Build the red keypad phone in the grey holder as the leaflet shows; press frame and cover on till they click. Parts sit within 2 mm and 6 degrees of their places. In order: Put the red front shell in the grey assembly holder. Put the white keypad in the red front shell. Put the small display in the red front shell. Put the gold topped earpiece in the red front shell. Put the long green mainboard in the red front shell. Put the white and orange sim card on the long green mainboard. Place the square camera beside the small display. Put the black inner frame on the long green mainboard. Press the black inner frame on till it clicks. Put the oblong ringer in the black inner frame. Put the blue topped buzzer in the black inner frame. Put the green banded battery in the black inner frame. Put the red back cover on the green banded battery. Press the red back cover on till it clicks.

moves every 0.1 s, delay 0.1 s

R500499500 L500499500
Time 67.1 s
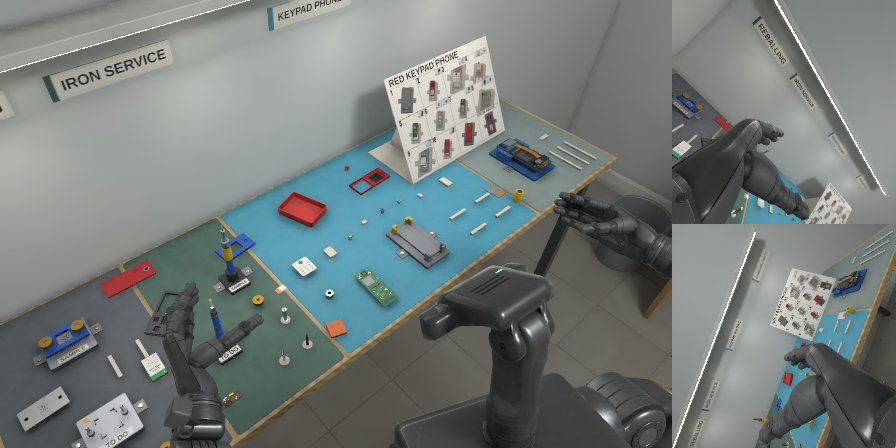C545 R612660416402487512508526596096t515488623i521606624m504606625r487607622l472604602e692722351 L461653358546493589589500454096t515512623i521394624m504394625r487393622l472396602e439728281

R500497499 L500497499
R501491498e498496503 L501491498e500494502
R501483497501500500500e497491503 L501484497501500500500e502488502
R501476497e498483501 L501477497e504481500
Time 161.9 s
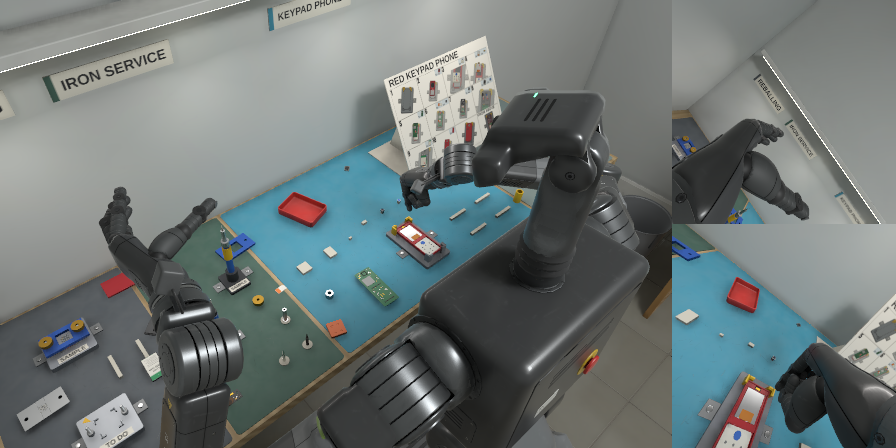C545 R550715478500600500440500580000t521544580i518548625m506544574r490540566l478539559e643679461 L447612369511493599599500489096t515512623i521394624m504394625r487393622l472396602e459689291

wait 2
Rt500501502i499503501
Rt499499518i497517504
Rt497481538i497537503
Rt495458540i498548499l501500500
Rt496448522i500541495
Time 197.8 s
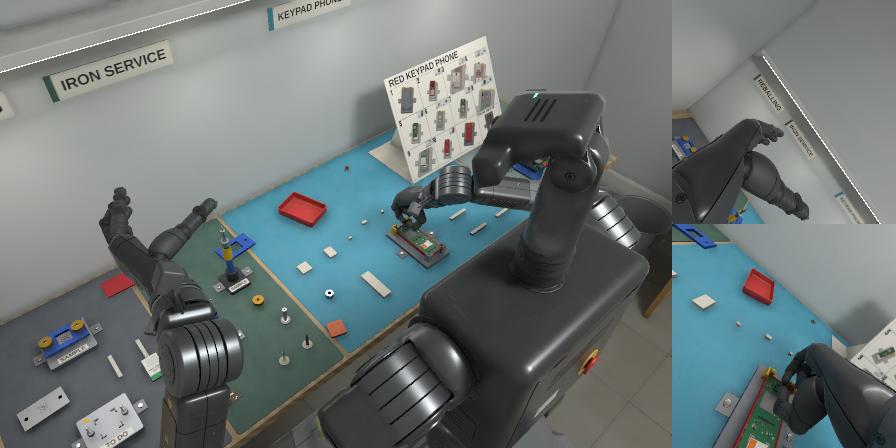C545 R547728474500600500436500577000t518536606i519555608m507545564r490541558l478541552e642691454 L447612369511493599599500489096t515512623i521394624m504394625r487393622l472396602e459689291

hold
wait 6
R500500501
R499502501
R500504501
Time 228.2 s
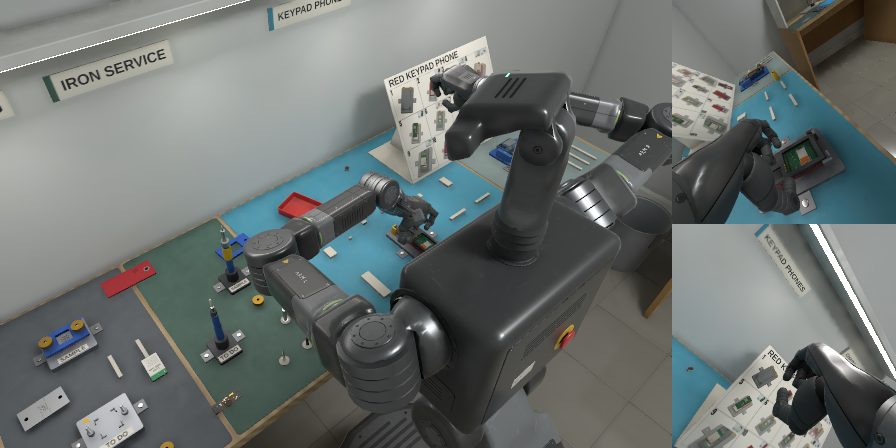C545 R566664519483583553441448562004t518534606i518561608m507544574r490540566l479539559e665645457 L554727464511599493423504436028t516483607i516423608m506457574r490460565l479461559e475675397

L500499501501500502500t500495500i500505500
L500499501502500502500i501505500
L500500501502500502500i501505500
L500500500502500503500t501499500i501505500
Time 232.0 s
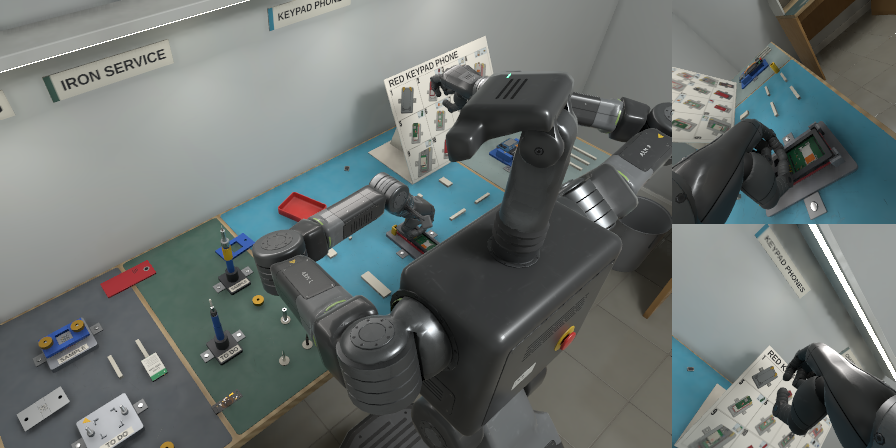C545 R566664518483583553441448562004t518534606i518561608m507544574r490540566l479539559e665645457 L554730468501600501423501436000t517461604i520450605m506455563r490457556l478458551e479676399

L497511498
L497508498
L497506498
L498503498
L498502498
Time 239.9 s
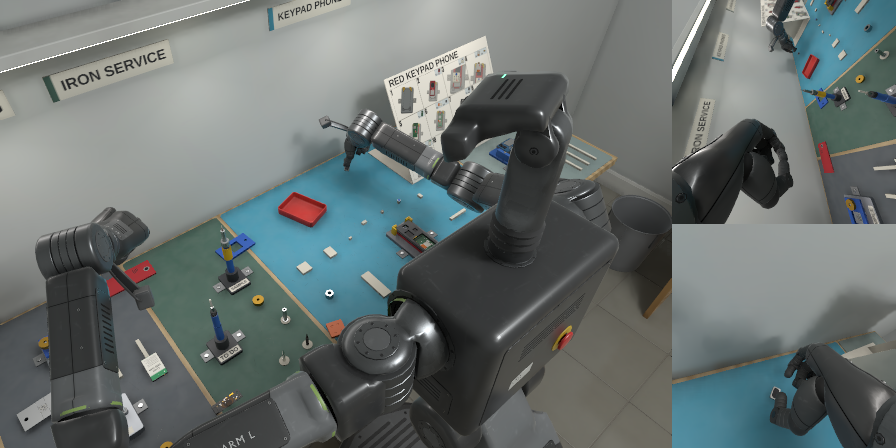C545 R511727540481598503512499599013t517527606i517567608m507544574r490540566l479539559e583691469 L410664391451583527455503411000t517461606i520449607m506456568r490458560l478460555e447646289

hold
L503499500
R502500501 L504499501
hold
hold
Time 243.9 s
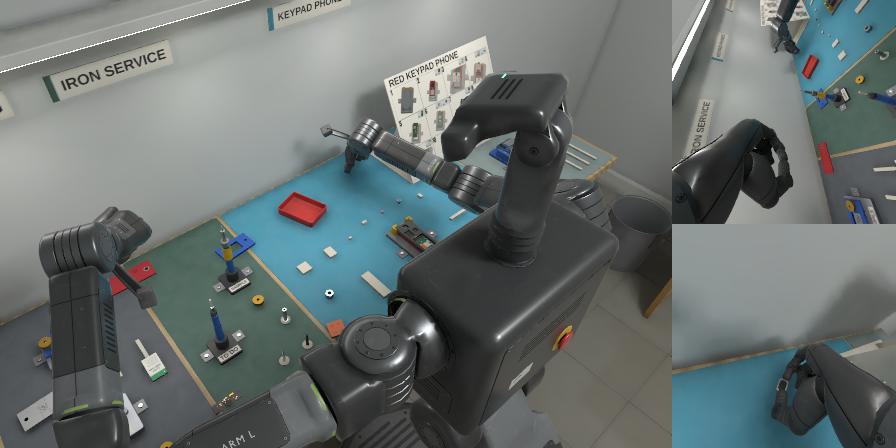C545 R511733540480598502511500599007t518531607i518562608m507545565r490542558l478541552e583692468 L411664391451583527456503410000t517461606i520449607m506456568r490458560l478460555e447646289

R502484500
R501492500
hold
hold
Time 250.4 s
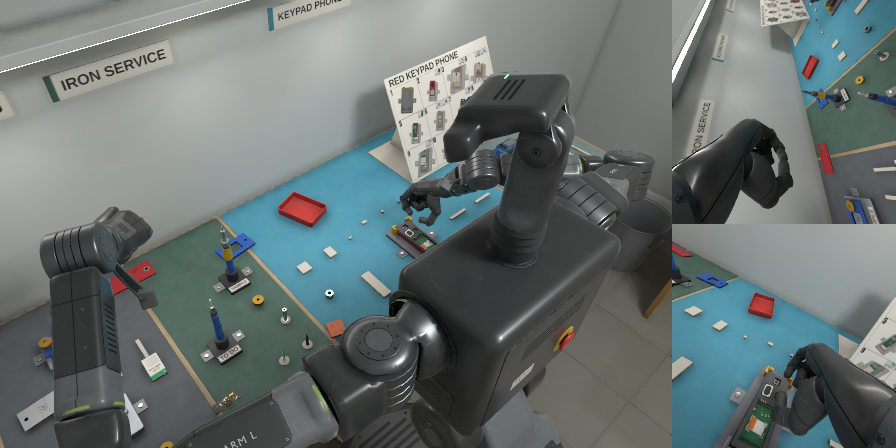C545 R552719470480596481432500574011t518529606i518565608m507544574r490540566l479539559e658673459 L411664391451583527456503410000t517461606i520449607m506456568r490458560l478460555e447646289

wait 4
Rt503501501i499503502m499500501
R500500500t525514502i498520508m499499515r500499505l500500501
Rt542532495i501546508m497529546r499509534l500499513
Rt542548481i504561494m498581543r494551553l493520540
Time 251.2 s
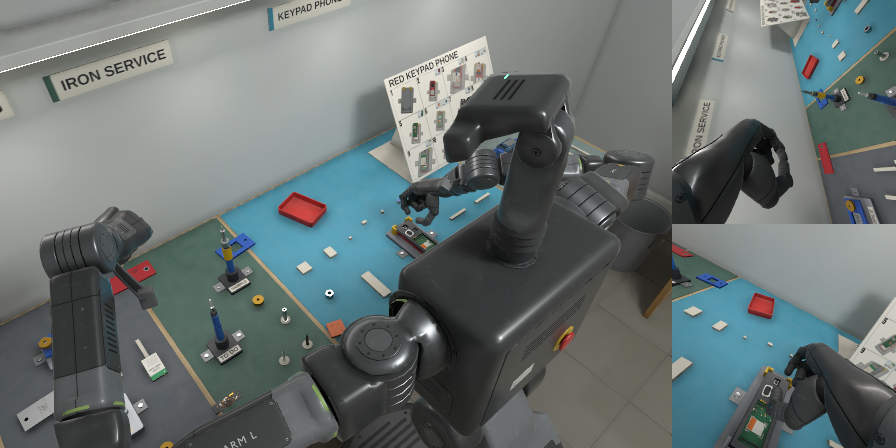C545 R552719471480596481432500574010t534536609i516579615m506542585r490539571l479539560e657673459 L411664391451583527456503410000t517461606i520449607m506456568r490458560l478460555e447646289

Rt520554470i510554480m499601511r493595530l481562537
Rt498545471i509530481m501573484r494587499l480581508
Rt489528481i506512489l486557487
Rt494510491i501499501m500506495l496522487
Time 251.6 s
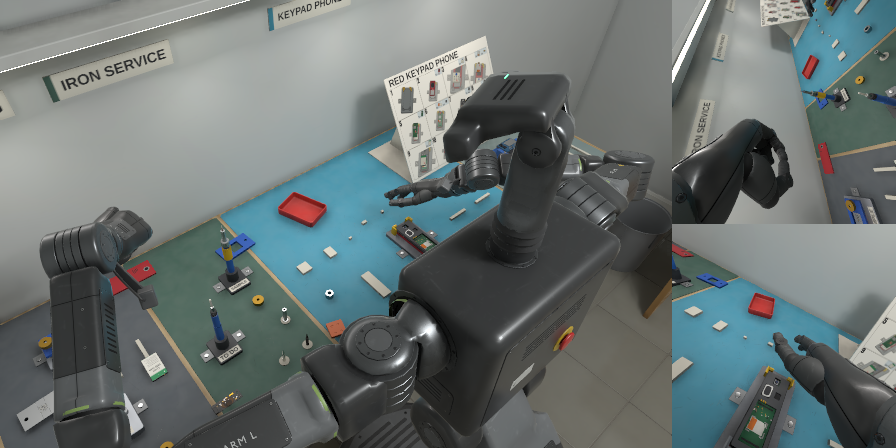C545 R552719471480596481432501574031t565597577i526642599m504645610r483633609l459609597e657673459 L411664391451583527456503410000t517461606i520449607m506456568r490458560l478460555e447646289

Rt497494506i494477519m499478513r500497502l499502498
Rt494477514i490445530m499431515r503451516l502483511
Rt482464514i493420522m501405481r506411494l512440510
Rt470457502i497432507m503427454r506418460l518427482
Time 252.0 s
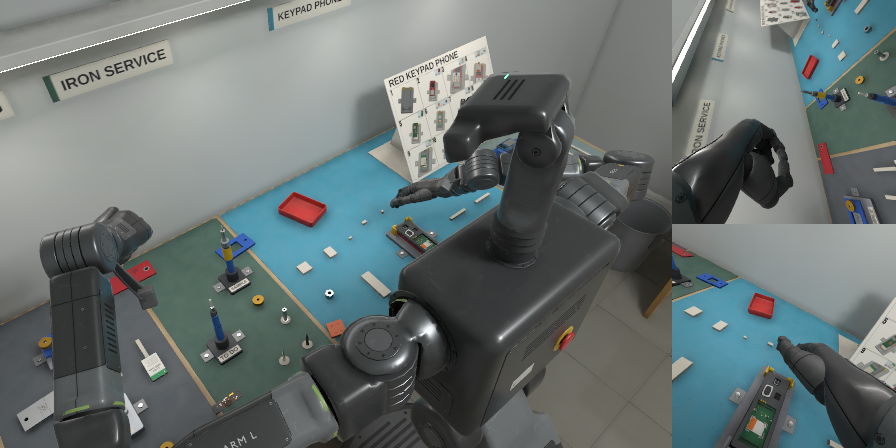C545 R552719471480596481432500574000t555588585i518604624m503596625r484605620l460606598e657673459 L411664391451583527456503410000t517461606i520449607m506456568r490458560l478460555e447646289

Rt471464494i501460497m502469456r504457448l514446458
Rt481477496i500489498m501494480r502490468l510481463
Rt492491498i500498500m500499494l503498484
Ri500497499m500500498r500500497l501500496
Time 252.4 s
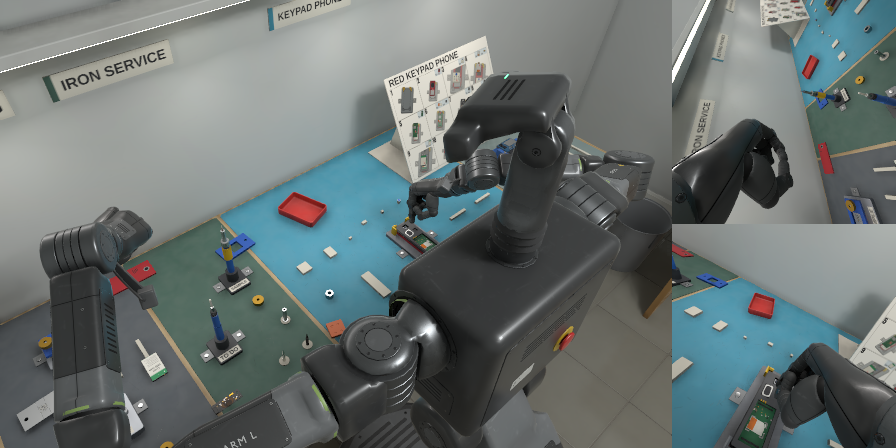C545 R552719471480596481432500574000t524546583i517552626m506544576r490540568l477538562e657673459 L411664391451583527456503410000t517461606i520449607m506456568r490458560l478460555e447646289

R500502500504500497500t498499497i500496499
R500506500510500490500l500500499
R500510499513500486500
R499511499513501486500
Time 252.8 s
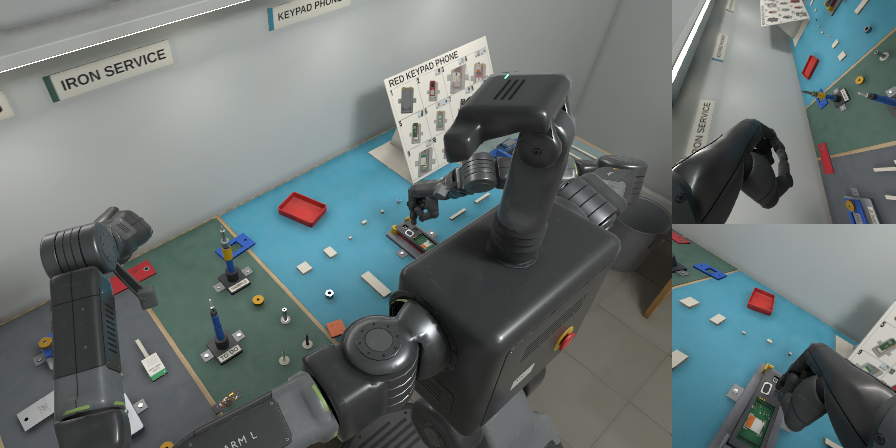C545 R552721471488599489432500574000t522545581i517548625m506544575r490540567l478539560e655676459 L411664391451583527456503410000t517461606i520449607m506456568r490458560l478460555e447646289

R499511499510500490500
R499510500505500495500
R501507501
hold
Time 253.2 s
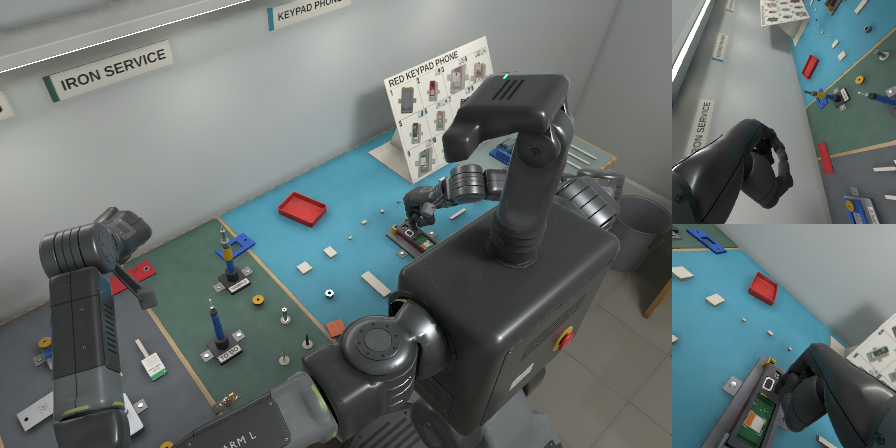C545 R552725471500600500433500574000t521544580i517547624m506544575r490540566l478539560e648685460 L411664391451583527456503410000t517461606i520449607m506456568r490458560l478460555e447646289

R500500500 Li500502499
R499500499
R498500499
R498500498
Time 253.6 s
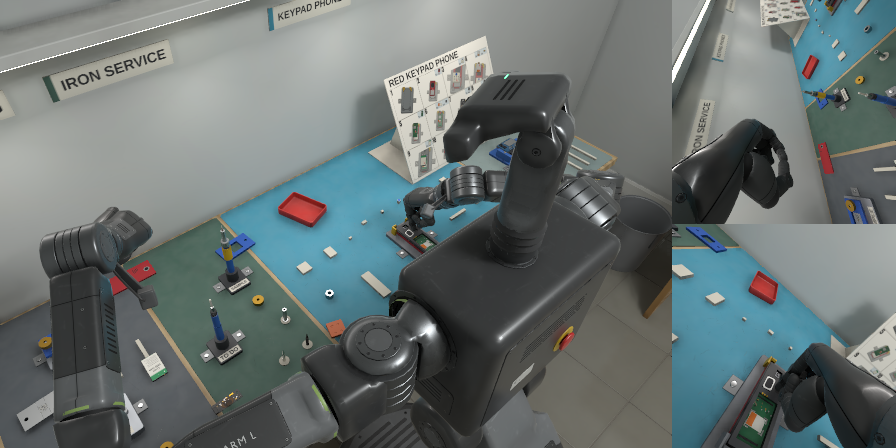C545 R552725471500600500433500574000t521544580i517547624m506544575r490540566l478539560e648686460 L411664391451583527456503410000t517461606i520449607m506456568r490458560l478460555e447646289

R497500498i500501500
R497500498
R498500499
R499500499
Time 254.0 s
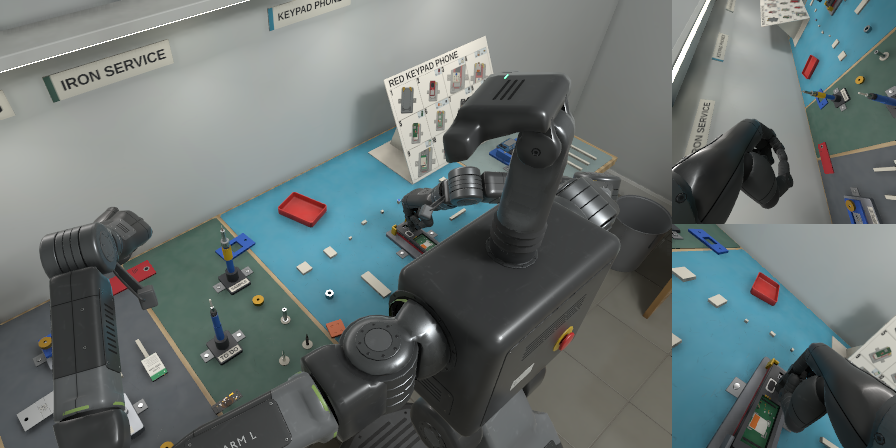C545 R551725470500600500433500574000t521544580i518546624m506544575r490540566l478539560e647687460 L411664391451583527456503410000t517461606i520449607m506456568r490458560l478460555e447646289

R498500498i500502501
R497501498
R498497498
R500491500
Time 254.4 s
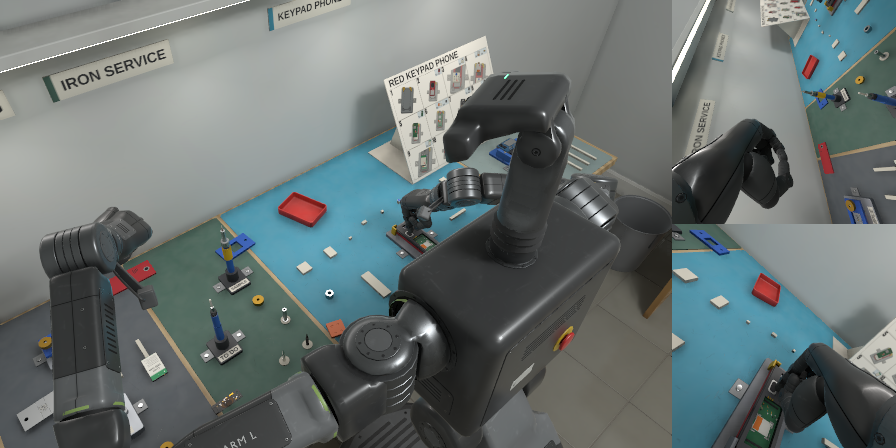C545 R550725469500600500433500574000t521544580i518547624m506544575r490540566l478539560e645688460 L411664391451583527456503410000t517461606i520449607m506456568r490458560l478460555e447646289

R502484502i499501500
R505478505e502486508
R506477506e504483508
R507479507
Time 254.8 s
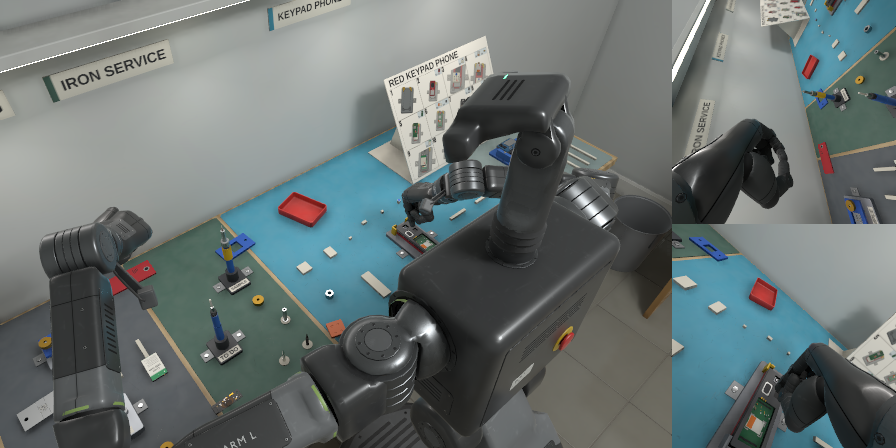C545 R551719470500600500433500574000t521544580i517546624m506544575r490540566l478539560e645686462 L411664391451583527456503410000t517461606i520449607m506456568r490458560l478460555e447646289

R505485505
R503492503 Lt500499499
hold
hold
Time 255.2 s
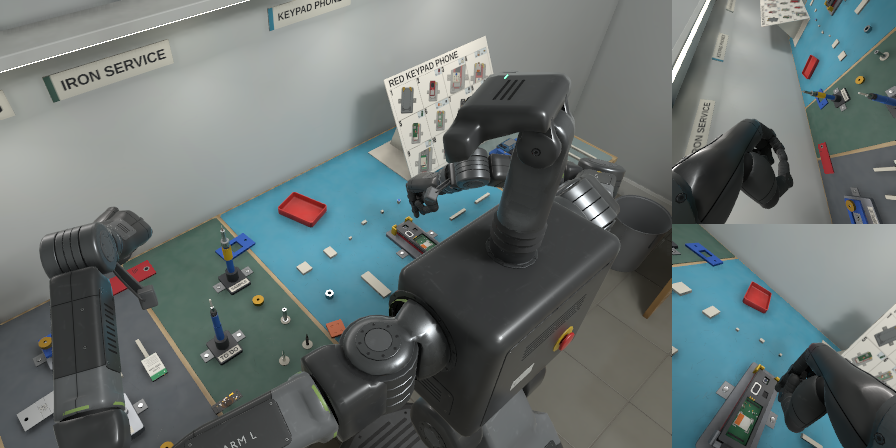C545 R553714471500600500433500574000t521544580i517546624m506544575r490540566l478539560e647681463 L411664391451583527456503410000t517461606i520449607m506456568r490458560l478460555e447646289

Li500501500
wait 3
Rt499500502i499505501
Rt499498518i498519505
Rt497481538i497539504 Li500502499
Rt495458540i498550500l501500500 Lt500498499
Rt496449523i500542496
hold
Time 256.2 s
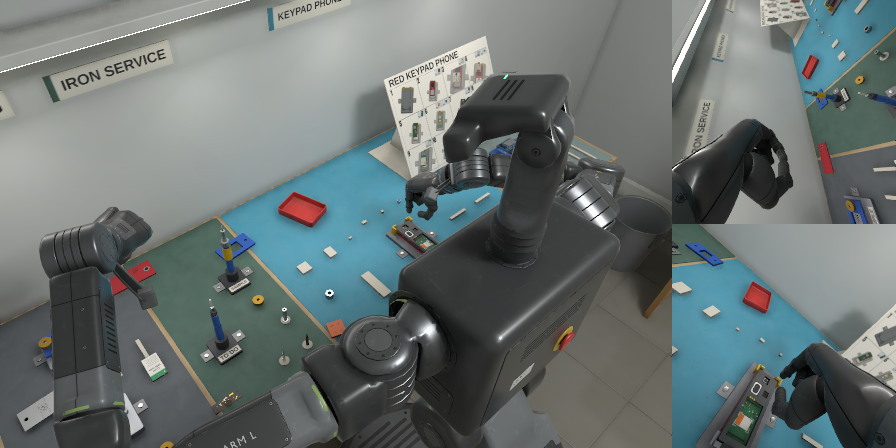C545 R553714471500600500433500574021t518526618i515581629m506544575r490540566l478539560e647681463 L411664391451583527456503410000t517461606i519449607m506456568r490458560l478460555e447646289

Rt499482497
Rt499494498
hold
hold
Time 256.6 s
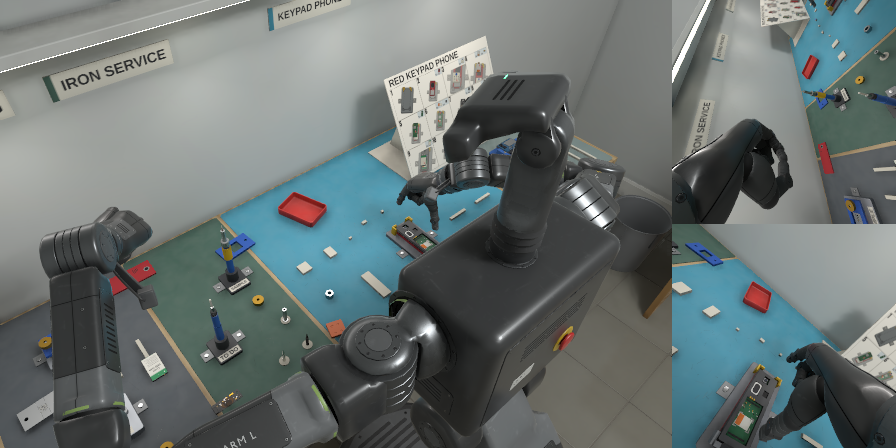C545 R553714471500600500433500574071t515489623i516605624m506544575r490540566l478539560e647681463 L411664391451583527456503410000t517461606i519449607m506456568r490458560l478460555e447646289

hold
Lt501497499
R501500501t500508502i499492502
R500500503t500513502i499487502
R500501506t501514500i500484497 Lt501498499
R499501508t500512495i500489494
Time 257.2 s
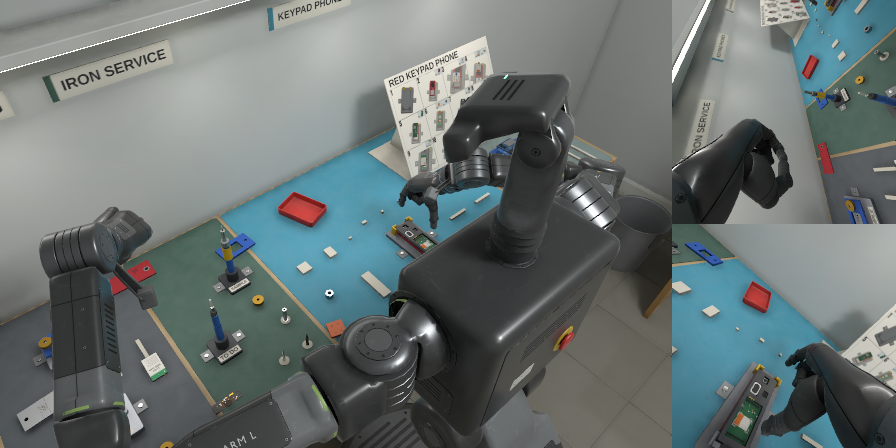C545 R553714472500600500433500574056t515498625i515594626m506544575r490540566l478539560e647681463 L411664391451583527456503410000t517461606i519449607m506456568r490458560l478460555e447646289

R499501510500499500500t500510489i500490487
R499501511500497500500t500511484i501489486
R499501513501496500500t501509487i502489489
R498502515500495500500t501511492i501490495
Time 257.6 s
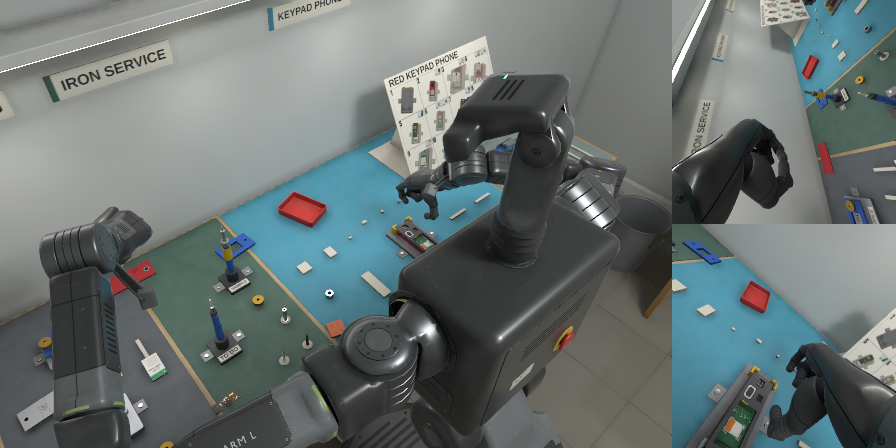C545 R552715476500600500431500572032t516514611i516577610m506544575r490540566l478539560e647681463 L411664391451583527456503410000t517461606i519449607m506456568r490458560l478460555e447646289

R497503516500495500500t501510497i501491499
R497503517500493500500t501511499i501489500
R497503518500492500500t501508500i501495500
R498503520500491500500t501505500i501495500 Lt500499499
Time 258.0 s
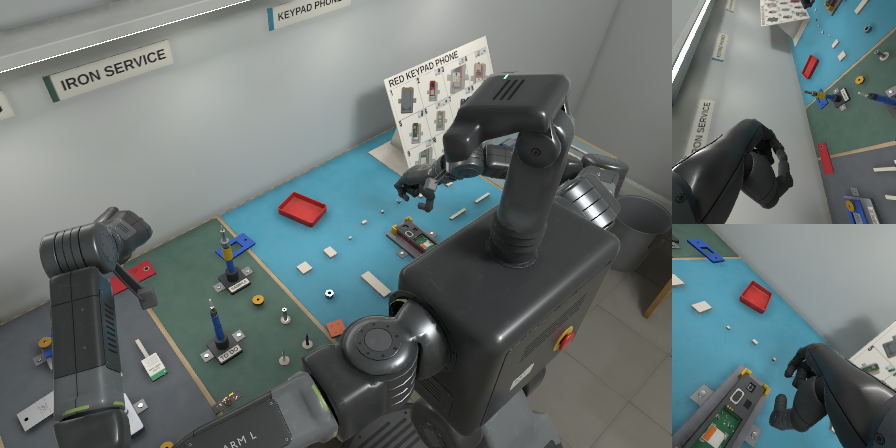C545 R551716482500600500425500566013t517526606i517565608m506544575r490540566l478539560e648679464 L411664391451583527456503410000t517461606i519449607m506456568r490458560l478460555e447646289

R498503521500491501500t500504500
R497504521500490501500t499496499i500497499m500500499r500500499l501501499
R497504521500490500500t500497500i500499500l501500500 Li501501499
R497505521500490500500t501501500
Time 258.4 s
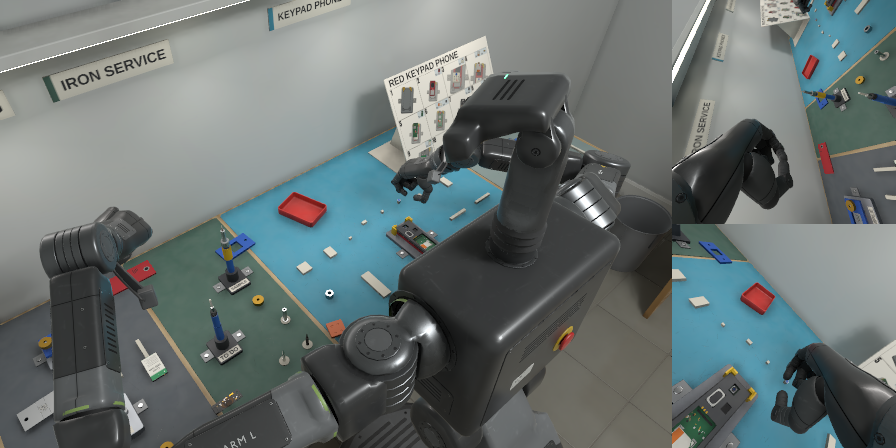C545 R550718490500600500417500556010t517528606i518562607m506544574r490540566l479539559e648678464 L411664391451583527456503410000t517461606i519449607m506456568r490458560l478460555e447646289

R497505520501491500500t500502500i500498500l500500499
R497505519500491500500t500501500i499500500m500500501l500501500
R497505517500492500500t500501500i500500499 Lt501498500
R498505516500493500500t500502500i500501500l500500501
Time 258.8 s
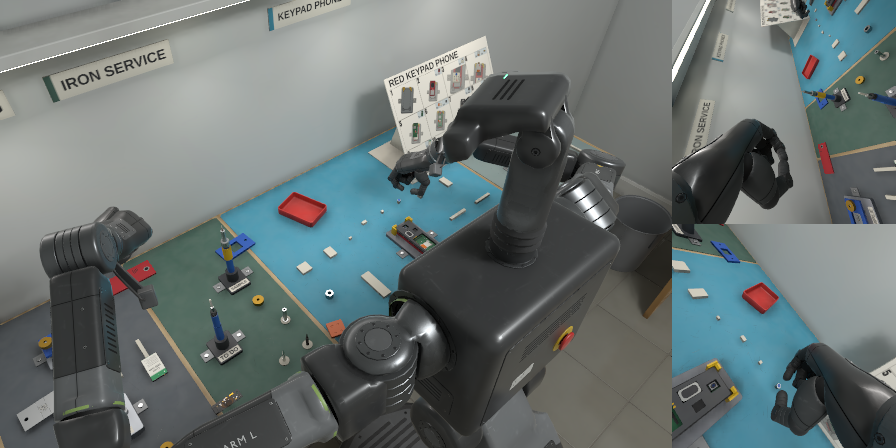C545 R549720497501600500411501545008t517530606i518561608m506544574r490540566l479539559e646678466 L411664391451583527456503410000t517461605i520449607m506456568r490458560l478460555e447646289

R498505514500495501500
R498504513500496500500
R498505511500496500500
R499505509
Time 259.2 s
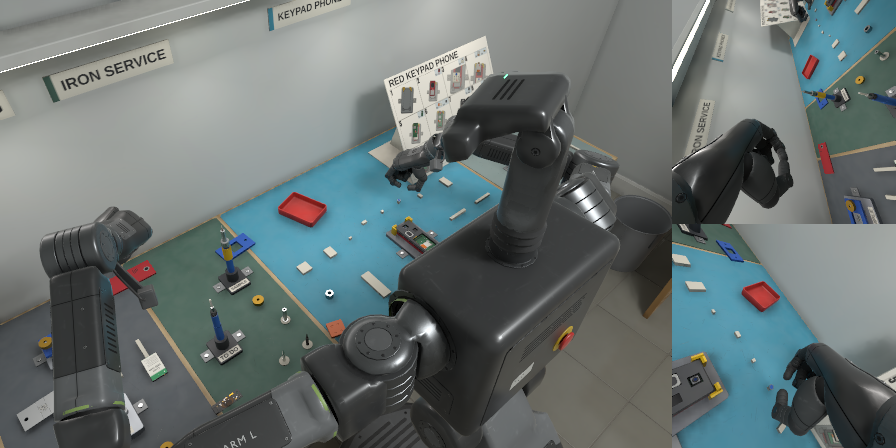C545 R548722503500600500408500539006t517531606i518562608m506544575r490540566l478539560e644679467 L411664391451583527456503410000t517461606i520449607m506456568r490458560l478460555e447646289

R500506507501498500500
R500505505
R500504504
R500502502
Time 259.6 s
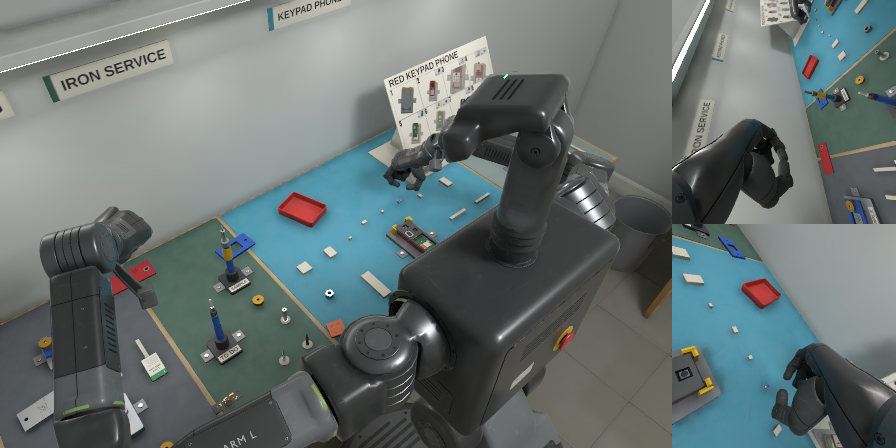C545 R548724505501600501407500536006t517531606i518562608m506544575r490540566l478539560e642680467 L411664391451583527456503410000t517461606i520449607m506456568r490458560l478460555e447646289

hold
hold
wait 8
R499506498
R498513496
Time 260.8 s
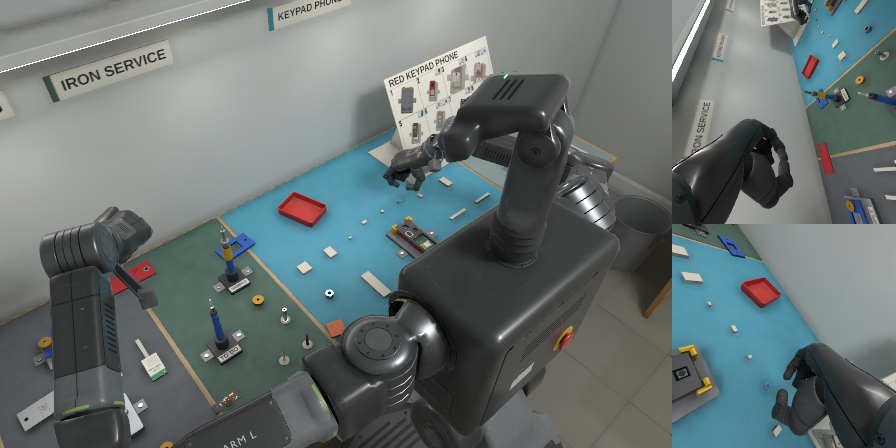C545 R548725506500600501407500536006t517531606i518562608m506544575r490540566l478539560e642681467 L411664391451583527456503410000t517461606i520449607m506456568r490458560l478460555e447646289

R497520495499500501500
R497520496
R498518497
R499513499
